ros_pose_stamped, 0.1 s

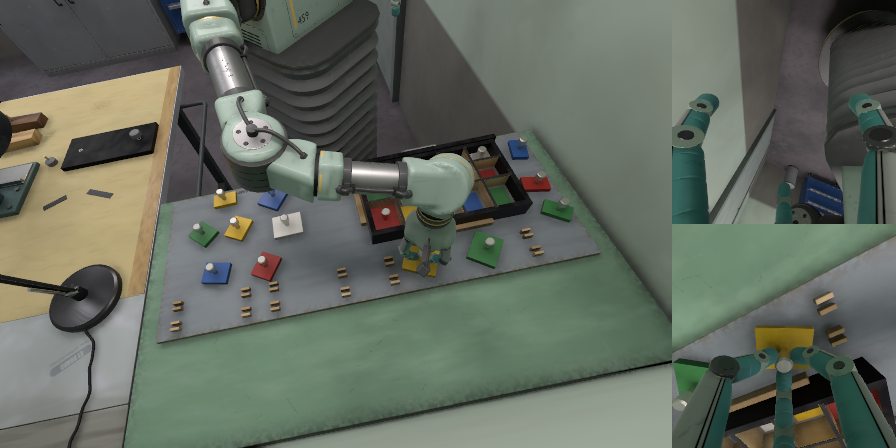R 589 -251 57, 0 0 -100, -99 10 0, 16, tips 0 -16 147, 14 8 147, -14 8 147. L 263 158 353, -12 39 -92, 4 -92 -39, 142, tips 0 82 147, 71 -41 147, -71 -41 147. Base. Camera 690 -552 679, -41 33 -85, 75 65 -11
right_pose: {position: {x: 0.5891, y: -0.2505, z: 0.0572}, orientation: {x: -0.669, y: 0.743, z: -0.002, w: 0.001}}
right_gripper: {position: 0.0164}
right_thumb: {thumb_x: 0.0000, thumb_y: -0.0160, thumb_z: 0.1471}
right_index: {index_x: 0.0139, index_y: 0.0081, index_z: 0.1473}
right_middle: {middle_x: -0.0144, middle_y: 0.0082, middle_z: 0.1471}
left_pose: {position: {x: 0.2635, y: 0.1583, z: 0.3533}, orientation: {x: -0.978, y: -0.033, z: 0.052, w: 0.199}}
left_gripper: {position: 0.1421}
left_thumb: {thumb_x: 0.0000, thumb_y: 0.0820, thumb_z: 0.1466}
left_index: {index_x: 0.0711, index_y: -0.0410, index_z: 0.1465}
left_middle: {middle_x: -0.0711, middle_y: -0.0410, middle_z: 0.1465}
base: {forward: 0.0000, left: 0.0000, turn_left: 0.000}

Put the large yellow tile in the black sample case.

right_pose: {position: {x: 0.5882, y: -0.2504, z: 0.0734}, orientation: {x: -0.668, y: 0.744, z: -0.001, w: 0.000}}
right_gripper: {position: 0.0002}
right_thumb: {thumb_x: 0.0000, thumb_y: -0.0033, thumb_z: 0.1406}
right_index: {index_x: -0.0022, index_y: -0.0015, index_z: 0.1373}
right_middle: {middle_x: 0.0022, middle_y: -0.0014, middle_z: 0.1371}
left_pose: {position: {x: 0.2635, y: 0.1582, z: 0.3532}, orientation: {x: -0.978, y: -0.033, z: 0.052, w: 0.199}}
